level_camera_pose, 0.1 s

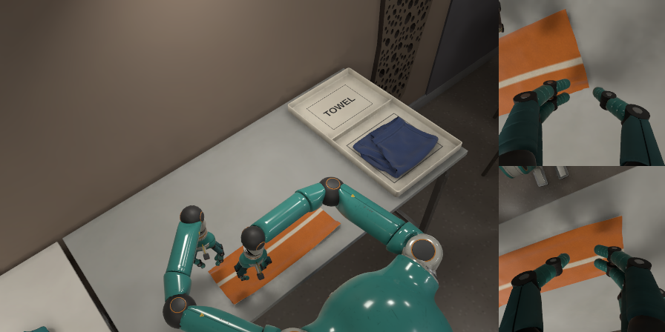R -92 1463 753, -7 100 6, -93 -4 -36, 35, tips 0 -27 145, 12 26 146, -12 26 146. L -243 1480 801, 11 98 -15, -96 6 -29, 33, tips 0 25 145, 12 -25 146, -12 -26 146. Base. Camera 2367, -6 77 63, 100 7 0
R477866438493600506407496464035t500500500i500500500m500500500 L439870450511598485404506471033t500500500i500500500m500500500 B500500500

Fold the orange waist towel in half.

R469868431493600507411497454033t500501501 L440872450512598484409504459031t500500501i500502500m500501500
